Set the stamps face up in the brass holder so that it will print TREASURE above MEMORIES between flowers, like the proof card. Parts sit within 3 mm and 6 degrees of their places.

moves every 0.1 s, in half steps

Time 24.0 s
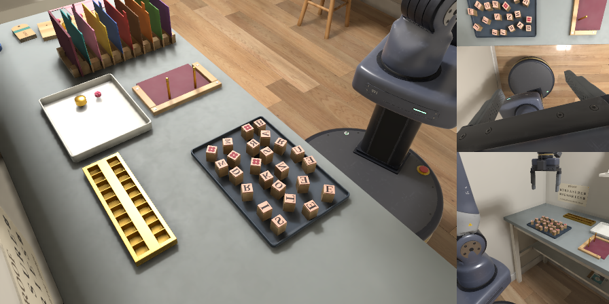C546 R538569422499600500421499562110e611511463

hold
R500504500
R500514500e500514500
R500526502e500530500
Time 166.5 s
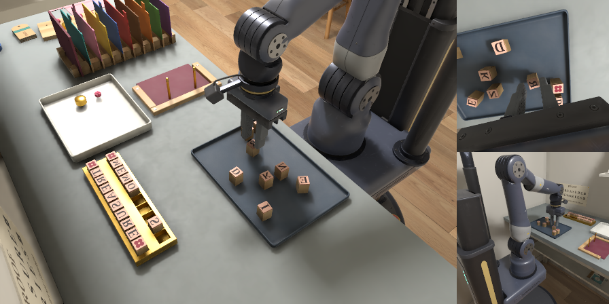C546 R513636386499600499432500574026e574545435

R502500501
hold
hold
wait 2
R497500501
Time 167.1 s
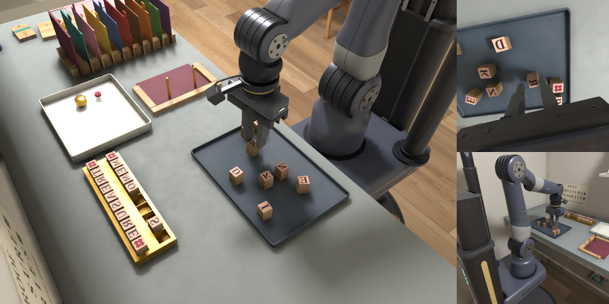C546 R513636386500600500431500573026e574545435

hold
hold
hold
R497512501
R497524501
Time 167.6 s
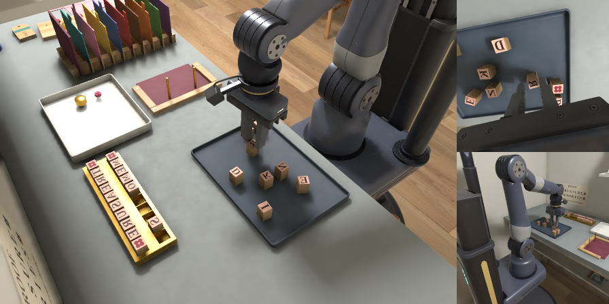C546 R513637386500600500431500573026e574545434

R499526502
R502522501
hold
R500502500
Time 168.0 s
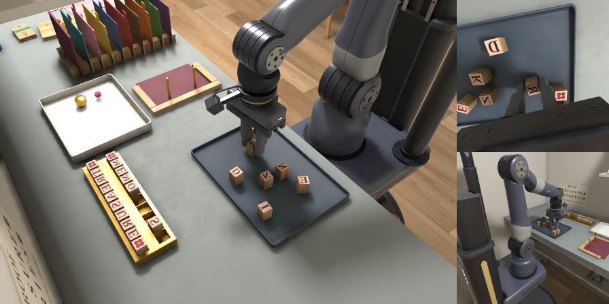C546 R513641386500600500432500573026e572545433

R499500502
hold
R499500502500500500489
hold
hold
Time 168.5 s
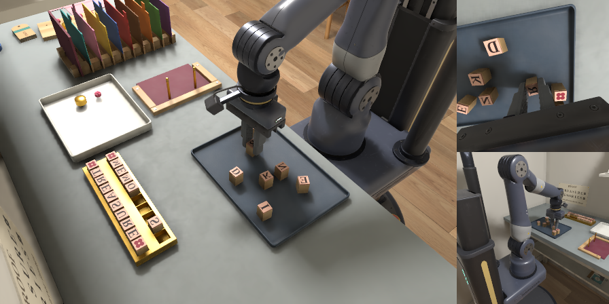C546 R512641386500600500431500573020e572545433

hold
R500494500
R500472500
R500450500
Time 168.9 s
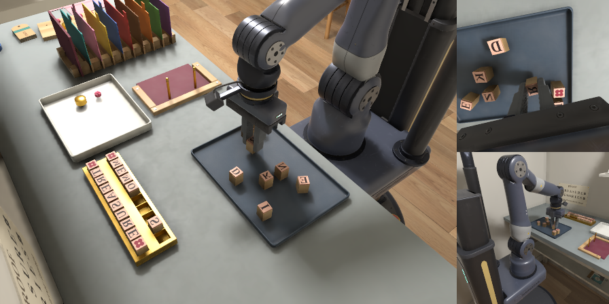C546 R512637386499600500432500573019e573545434

R495454497500496500500
R486472493500488500500
R467488481500476500500
R447496468500460500500
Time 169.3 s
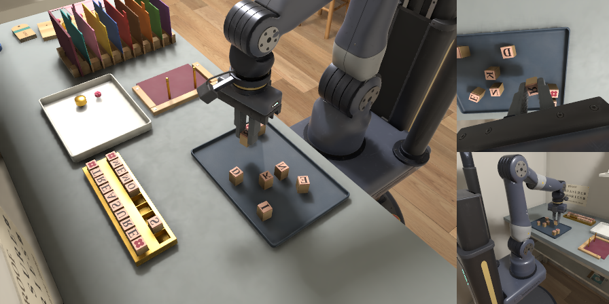C546 R507632383500600500422500563019e572545433

R423502453500442500500
R404504441500428500500
R397504438499422502500
R395502437499418502500
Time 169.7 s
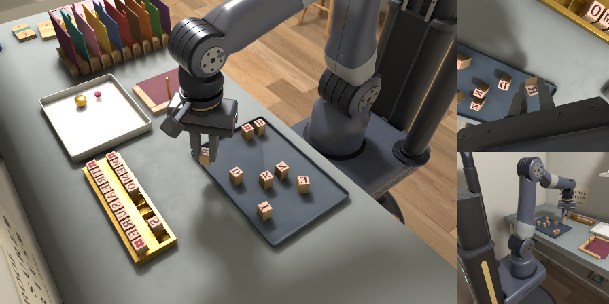C546 R487632370500600500401500513019e554547420

R397502438499418502500
R397502438499420502500
R409500446499430502500
R425500454499440502500
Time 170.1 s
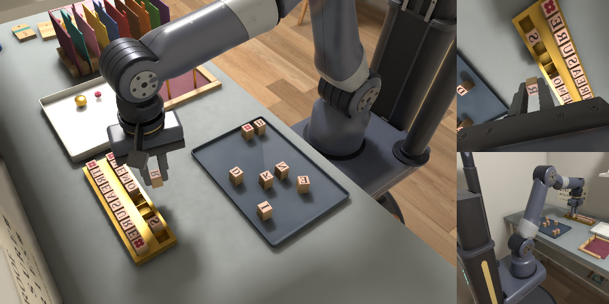C546 R466633358500600500409500458019e535556407

R447500468497456501500
R465500480497472501500
R484498492499488502500
R496498498
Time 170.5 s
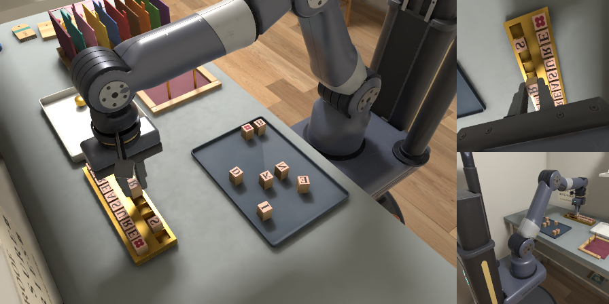C546 R459633354500600500418499443019e528562402

R502496501500500500500
R502498501
R502502501
R501514503
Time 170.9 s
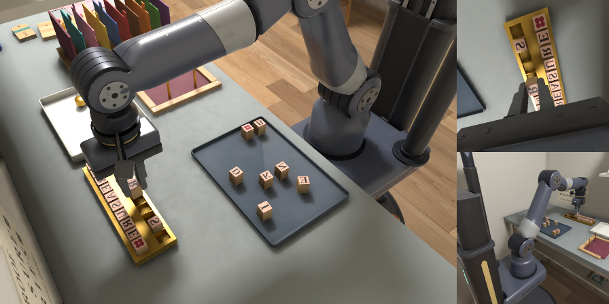C546 R459633353500600500418499443019e528562402

R503526504
R503530504
R501524503
R499520502
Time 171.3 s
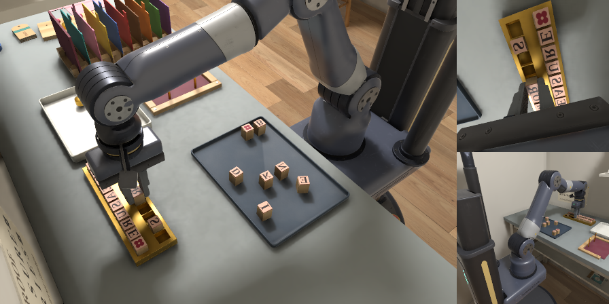C546 R459639354500600500418499443019e527562402

R501516503
R501510503
hold
hold
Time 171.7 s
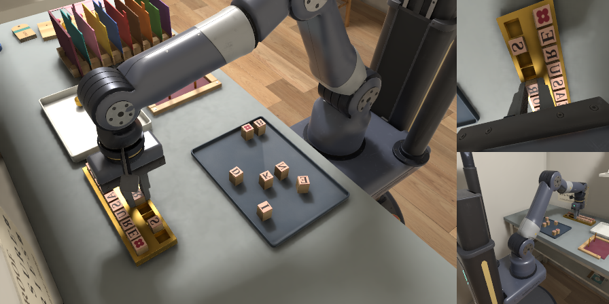C546 R459641354500600500418499443019e527562401

R502500501500498500510
R502500501500498500507
hold
hold
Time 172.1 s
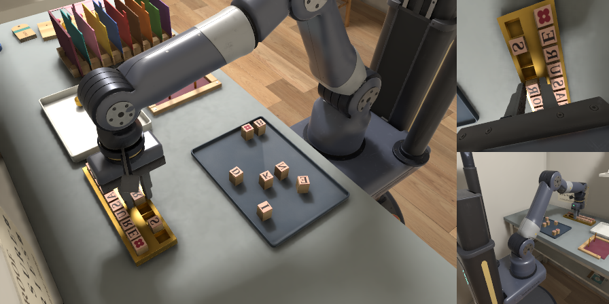C546 R459641354500600500418500442026e527562401

R499490502
R499472502
R504464502
R511472501
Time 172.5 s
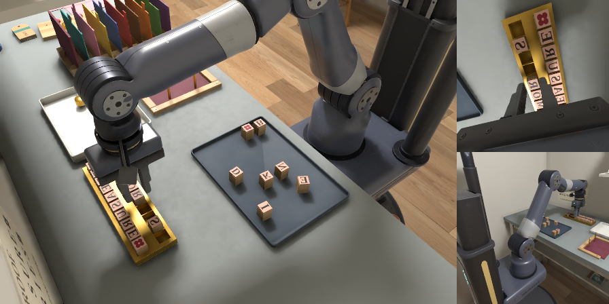C546 R460636354500600500418500442026e527562402

R524484497500502500500
R545494496
R571498494500502500500
R594500492500504500500
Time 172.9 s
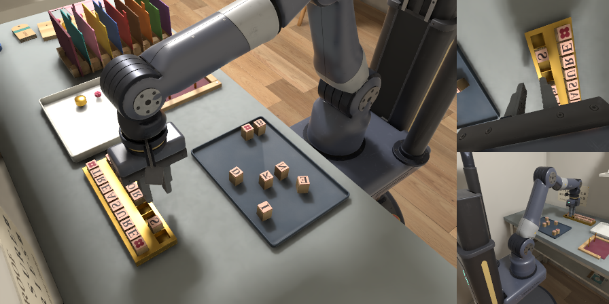C546 R472635352500600500417500444026e534558404

R607500490500506500500
R611500490
R613500491500504500500
R611500490500504500500
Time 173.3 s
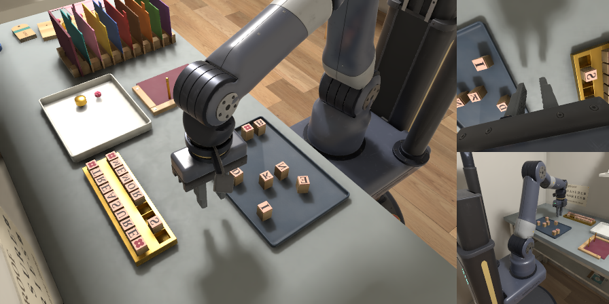C546 R496636350499600500415499447026e548551409

R605500489500504500500
R590500490499504497500
R568500495
R547498495500502500500
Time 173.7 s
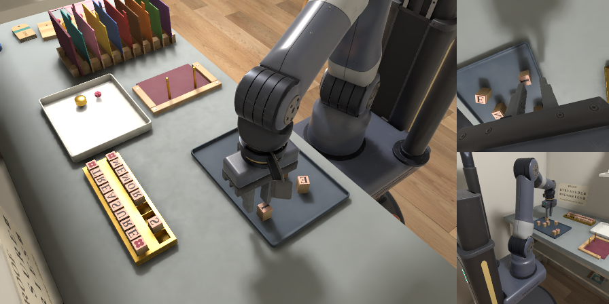C546 R514636348499600500414499448026e558548413

R526498498500502500500
R511500501
hold
hold
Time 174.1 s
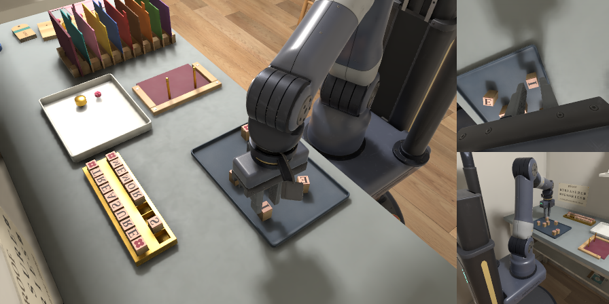C546 R516636348499600500414499449026e559548414

R499510502
R499522502
R501524503
R502520501
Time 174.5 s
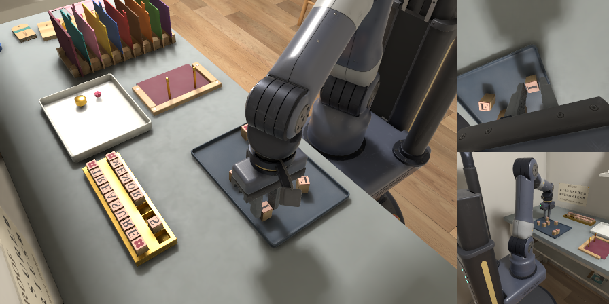C546 R516640348499600500414499449026e558548413

hold
R499504502
R499500502
hold
R500498500500500500489
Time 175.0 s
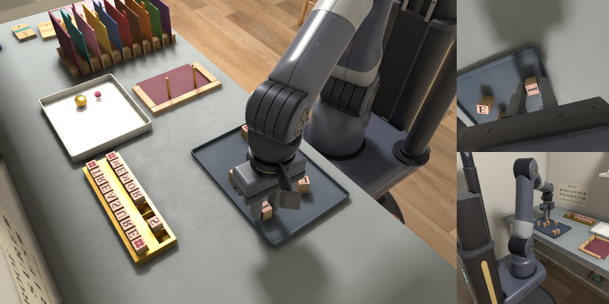C546 R516641348499600500414499449026e558548413

hold
hold
hold
R499494502
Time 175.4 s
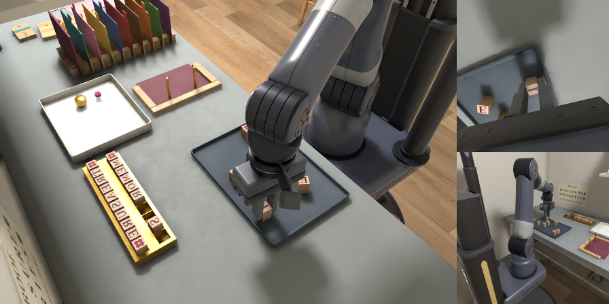C546 R516641347499600500414499449019e558548413

R499472502
R499450502
R497452501500506500500
R492470503500514500500
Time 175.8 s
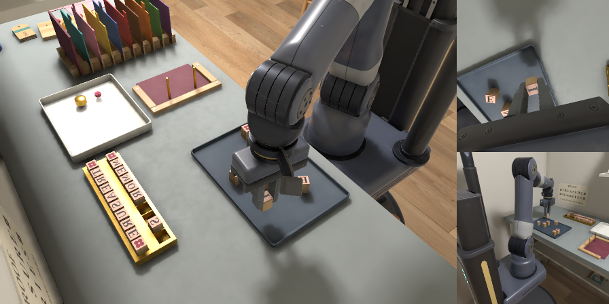C546 R516633348499600500412499452019e559547415

R480488503500530500500
R468496501500552500500
R453500503500578500500
R442502504500596500500
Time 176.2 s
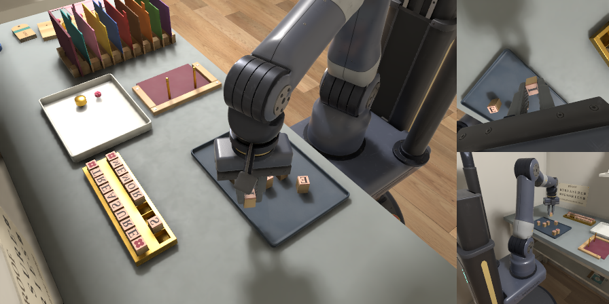C546 R508632348499600500400499497019e557548413

R436502503500602500500
R436502503500604500500
R436500503499606502500
R436500503499608502500
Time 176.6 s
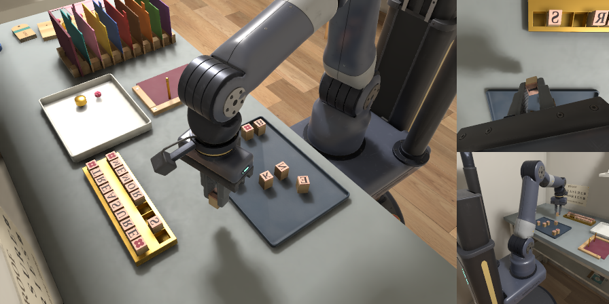C546 R493632348499600500427500568019e550551409

R436502503500606500500
R435502504500606500500
R437500504499606502500
R437500504499608502500
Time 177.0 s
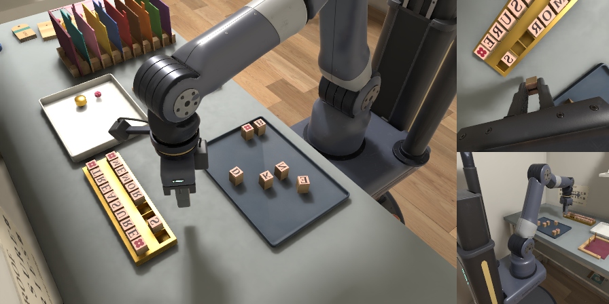C546 R480633349499600500499500600019e541554405

R436500503500606500500
R436500503498604499500
R444500505500594500500
R455498504500578500500
